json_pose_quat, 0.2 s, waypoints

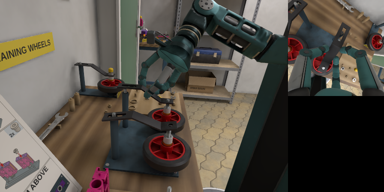R 362 -184 124, 45 -28 -85, -56 -83 -2, 30, tips 0 -30 153, 17 10 152, -18 10 153. Base. Camera 615 217 329, -46 -78 -43, -87 49 4
{"arm": {"position": [0.362, -0.184, 0.124], "rotation": [0.071, 0.917, -0.286, 0.269], "gripper": 0.030, "thumb": [0.000, -0.030, 0.153], "index": [0.017, 0.010, 0.152], "middle": [-0.018, 0.010, 0.153]}, "base": [0.000, 0.000, 0.000]}

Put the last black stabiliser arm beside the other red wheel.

{"arm": {"position": [0.362, -0.184, 0.110], "rotation": [0.070, 0.915, -0.286, 0.274], "gripper": 0.015, "thumb": [0.000, -0.021, 0.150], "index": [0.013, 0.007, 0.150], "middle": [-0.013, 0.007, 0.151]}}
